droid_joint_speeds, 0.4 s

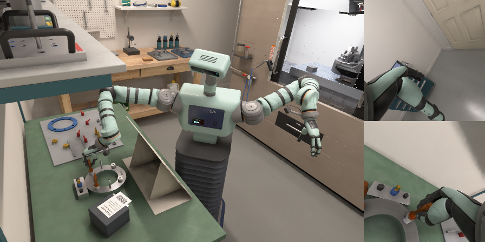R joints 71 93 -74 111 -159 109 -97, 462 -487 90, 4 -7 -100, 22 -97 8, 1, tips 13 31 104, 21 48 106, 5 42 104. L joints 77 140 -51 129 126 -79 67, 330 448 304, 0 0 -100, -91 -42 0, 81, tips 13 10 103, 18 -89 104, 3 -90 105. Torso joints 230. Base. Camera 1263 118 882, -85 -18 -50, -23 97 5

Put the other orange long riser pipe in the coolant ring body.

[-0.03, -0.02, -0.01, -0.01, -0.01, -0.03, 0.03, 1.00, 0.003, 0.001, 0.000, 0.000, 0.000, 0.000, 0.000, 0.000, 0.000, 0.00, 0.00, 0.00, 0.00, 0.00, 0.00, 0.00, 0.00, 0.000, 0.000, 0.000, 0.000, 0.000, 0.000, 0.000, 0.000, 0.000, 0.000, 0.000, 0.000, 0.000]
